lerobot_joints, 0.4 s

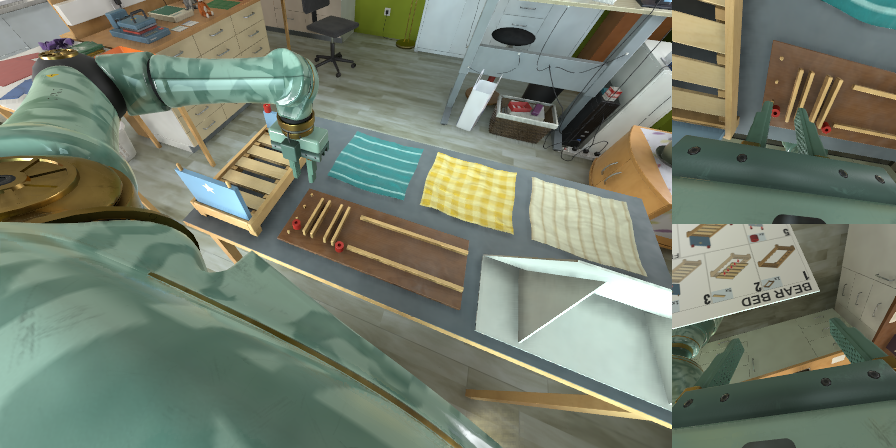R joints 141 38 -141 70 -111 130 -51, 478 -427 385, -20 -28 -94, 32 -93 20, 110. L joints 76 74 -79 119 116 -106 93, 378 349 144, 0 0 -100, 25 -97 0, 29. Torso joints 419. Base. Head 37 56. Camera 97 43 544, 44 34 -83, 60 -80 0
{"right_j1.pos": 140.9, "right_j2.pos": 38.3, "right_j3.pos": -141.1, "right_j4.pos": 70.1, "right_j5.pos": -111.0, "right_j6.pos": 129.8, "right_j7.pos": -50.8, "right_grip.pos": 100, "left_j1.pos": 76.3, "left_j2.pos": 73.6, "left_j3.pos": -79.3, "left_j4.pos": 119.1, "left_j5.pos": 116.4, "left_j6.pos": -105.6, "left_j7.pos": 92.8, "left_grip.pos": 27, "t1.pos": 419.4, "forward.pos": 0.0, "left.pos": 0.0, "turn_left.pos": 0.0, "pan.pos": 37.2, "tilt.pos": 56.2}

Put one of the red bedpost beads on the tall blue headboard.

{"right_j1.pos": 141.0, "right_j2.pos": 38.3, "right_j3.pos": -141.1, "right_j4.pos": 70.2, "right_j5.pos": -111.1, "right_j6.pos": 129.8, "right_j7.pos": -50.7, "right_grip.pos": 100, "left_j1.pos": 74.0, "left_j2.pos": 75.6, "left_j3.pos": -79.9, "left_j4.pos": 122.5, "left_j5.pos": 113.2, "left_j6.pos": -102.7, "left_j7.pos": 93.0, "left_grip.pos": 27, "t1.pos": 419.4, "forward.pos": 0.1, "left.pos": 0.1, "turn_left.pos": 0.0, "pan.pos": 37.2, "tilt.pos": 56.2}
